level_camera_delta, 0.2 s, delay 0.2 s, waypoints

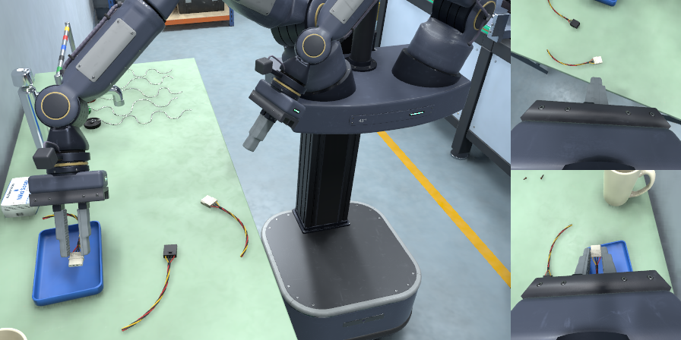R -287 553 532, 8 81 -58, -99 -1 -15, 20. L -8 526 792, -53 78 -33, -53 0 85, 0. Camera 641, 0 60 80, 100 0 0

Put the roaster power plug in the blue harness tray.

R499510500500500500480 L500501501500501501540
